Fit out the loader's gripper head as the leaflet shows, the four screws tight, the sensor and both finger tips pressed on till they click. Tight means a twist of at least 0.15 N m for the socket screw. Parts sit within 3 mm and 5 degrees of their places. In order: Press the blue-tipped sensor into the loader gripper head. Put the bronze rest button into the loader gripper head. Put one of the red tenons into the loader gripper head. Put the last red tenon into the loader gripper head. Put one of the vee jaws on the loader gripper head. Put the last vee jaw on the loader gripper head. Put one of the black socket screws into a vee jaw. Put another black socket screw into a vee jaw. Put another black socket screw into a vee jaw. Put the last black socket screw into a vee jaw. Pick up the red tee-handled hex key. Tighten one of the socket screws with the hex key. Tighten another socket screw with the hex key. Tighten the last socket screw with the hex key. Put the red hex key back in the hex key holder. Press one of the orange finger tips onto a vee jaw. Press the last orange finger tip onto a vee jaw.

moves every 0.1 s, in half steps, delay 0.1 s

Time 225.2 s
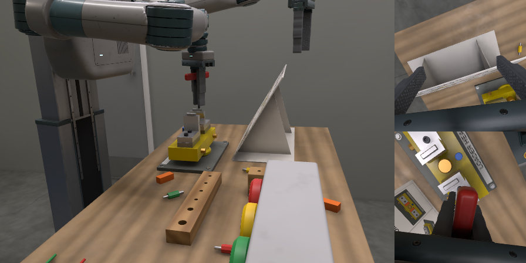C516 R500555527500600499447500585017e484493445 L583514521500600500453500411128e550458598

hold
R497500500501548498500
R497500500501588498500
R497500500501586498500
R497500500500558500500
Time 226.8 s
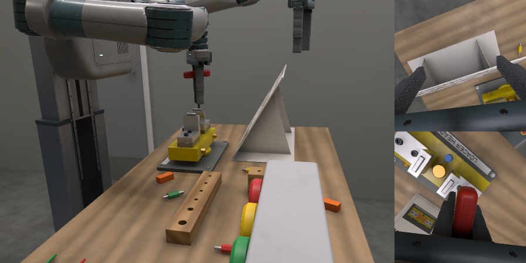C516 R500553527500600500472500596017e484493445 L583514521500600500453500411128e550458598

R498490506500376500500
R500492507500364500500
R500492507500358500500
R500494510500356500500
R500494510500354500500
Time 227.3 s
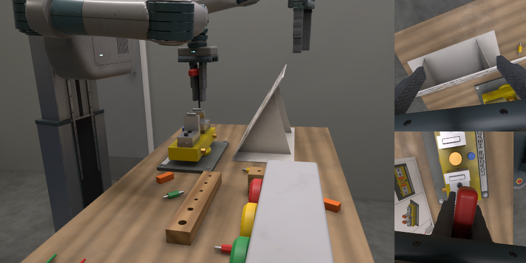C516 R500552528500600500412500547017e484489446 L583514521500600500453500411128e550458598

R502496511502354501500
R502496511500354500500
R502498511500354500500
R500498513500354500500
R500498513500354500500
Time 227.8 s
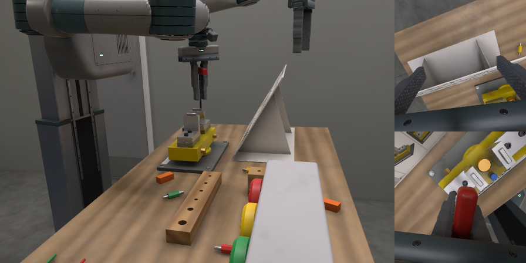C516 R501551530500600500412500452017e486487448 L583514521500600500453500411128e550458598

R500498513500354500500
R500498513500354500500
R502498511500354500500
R502498511500356500500
R500498510501360498500
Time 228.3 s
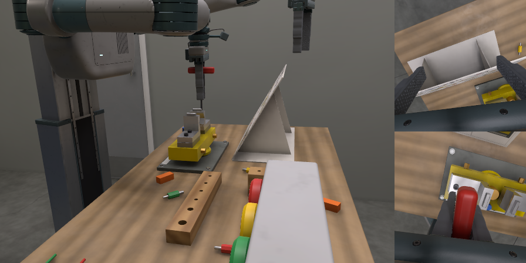C516 R502551533500600500492500400017e487485450 L583514521500600500453500411128e550458598

R500498510501372498500
R498500509501386498500
R498500506500406500500
R499500504500426500500
R498500503500444500500
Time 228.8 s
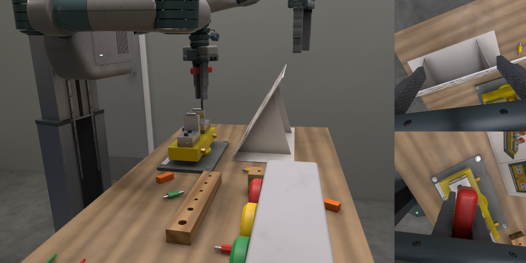C516 R502552535500600500569500428017e488484452 L583514521500600500453500411128e550458598

R499500502500458500500
R497504500
R498506499
R497508500501500498500
R497508500501516498500
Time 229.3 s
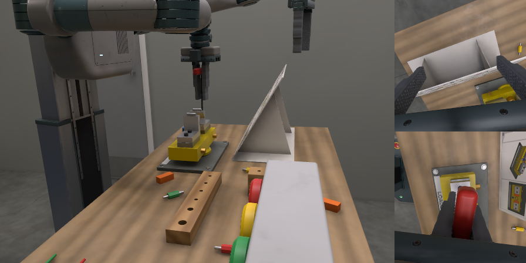C516 R503553535500600500587500450017e488484452 L583514521500600500453500411128e550458598

R496508499500556500500
R497506498500600500500
R496506499500634500500
R496506499500650500500
R496506499499654502500
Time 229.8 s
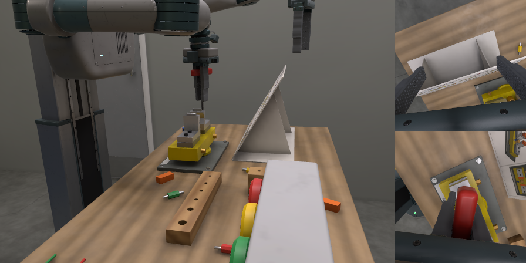C516 R503553535501600500559500419017e488486452 L583514521500600500453500411128e550458598

R496506499500656503500
R496506499502658501500
R494506498502658501500
R493506500502658501500
R494506501502658501500
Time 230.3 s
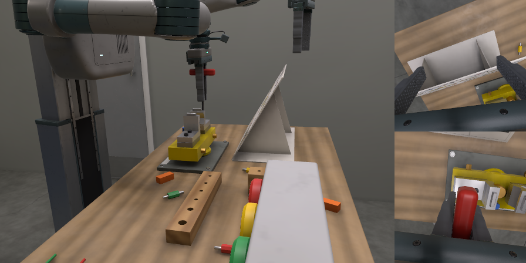C516 R503553535501600500460500408017e488488453 L583514521500600500453500411128e550458598

R494506501502658501500
R494506501502660501500
R494506501502660501500
R494506501502660501500
R496506502502658501500
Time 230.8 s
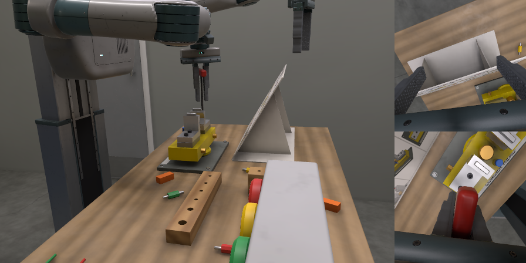C516 R503553535500600499400500491017e487491453 L583514521500600500453500411128e550458598

R496506502502658501500
R496506502500658500500
R497506500500658500500
R497506500501658498500
R496506499501658498500
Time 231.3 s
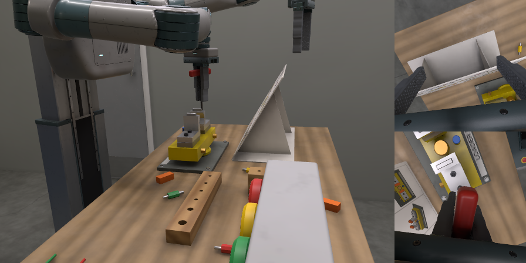C516 R503553535500600499444501583017e487495454 L583514520500600500453500411128e550458598

R496506499503658500500
R497506500503658500500
R497506500502658501500
R496506502500660500500
R496506502500656500500
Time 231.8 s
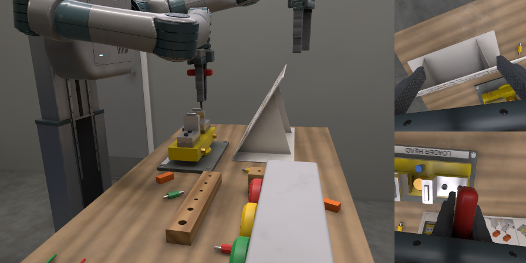C516 R503553535500600500544500590017e486499454 L583514520500600500453500411128e550458598

R496506502500620500500
R496506502503574500500e493528500
hold
hold
hold
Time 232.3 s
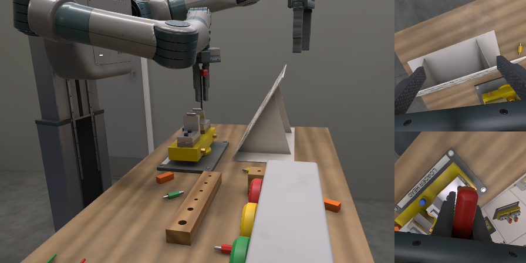C516 R503554535500600500593500537017e486503455 L583514521500600500453500411128e550458598

hold
R497498500500494500500e499496494
R496492502500478500500e504468491
R496490502500438500500e510408483
R497488500500398500500e511378478
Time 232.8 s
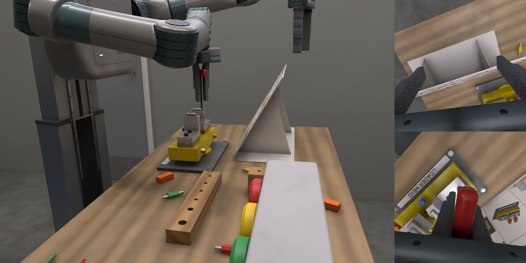C516 R503553536500600500589500546017e487499454 L583514521500600500453500411128e550458598

R497490498500368500500e508396483
R496494499502354501500e503438492
R496496499502348501500
R498498499502344501500
R498498499502344501500
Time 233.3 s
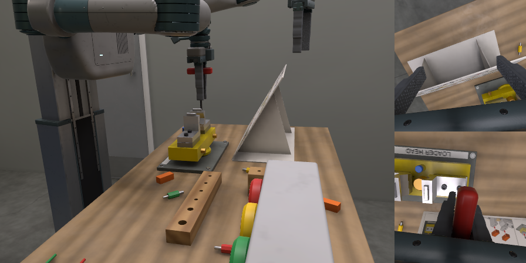C516 R503552536500600500514500599017e488485453 L583514521500600500453500411128e550458598

R497498498500344500500
R496498499501344498500
R496498499501344498500
R497498500500344500500
R498498499500344500500
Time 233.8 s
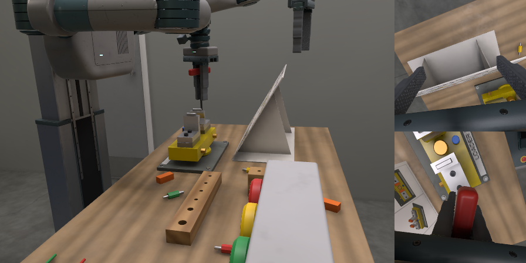C516 R502552535500600500428500569017e488484452 L583514521500600500453500411128e550458598

R498498499500344500500
R497500498500344500500
R496500499500344500500
R496498499500344500500
R497498500500344500500
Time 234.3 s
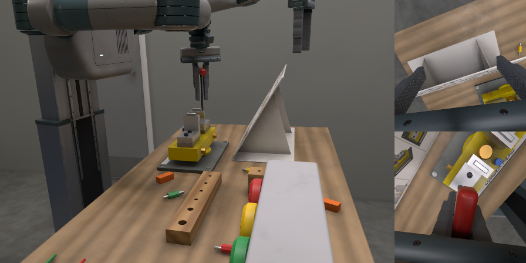C516 R503553535500600500404500471017e488483452 L583514521500600500453500411128e550458598

R497498500500344500500
R498498499500342500500
R497498498500342500500
R497498498500344500500
R497498498500344500500
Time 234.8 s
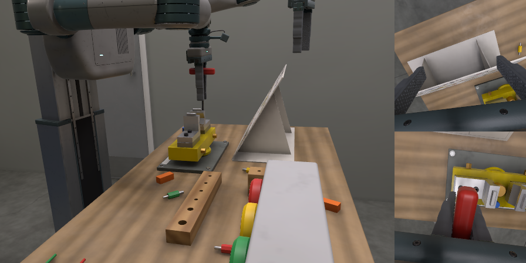C516 R503553535500600500479500402017e488482452 L583514521500600500453500411128e550458598

R497498500500344500500e500488497
R497498500500344500500
R497498500500346500500
R497504500500386500500
R498508499501440498500
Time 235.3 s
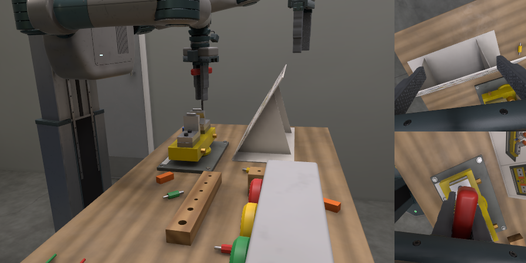C516 R503553535500600500574500433017e488480452 L583514521500600500453500411128e550458598

R498510499501516498500
R497508498501580498500
R497506498500624500500
R496506499500646500500
R496506499499656502500
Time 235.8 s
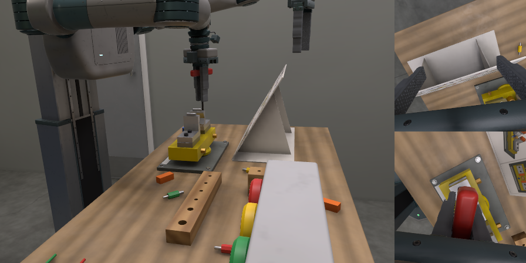C516 R503554535501600501554500416017e488481452 L583514521500600500453500411128e550458598

R496506499499658502500
R496506499500660500500
R496506499502658501500
R496506499502658501500
R496506499502658501500
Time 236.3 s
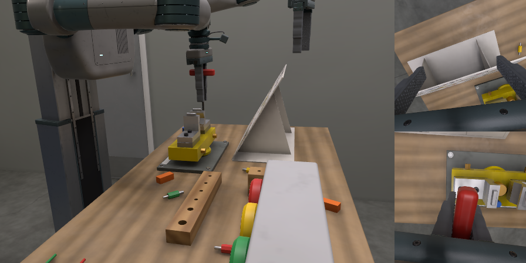C516 R503554535501600499454500411017e488482453 L583514521500600500453500411128e550458598

R494506501502660501500
R494506501502660501500
R494506501502660501500
R494506501502660501500
R496506499502660501500
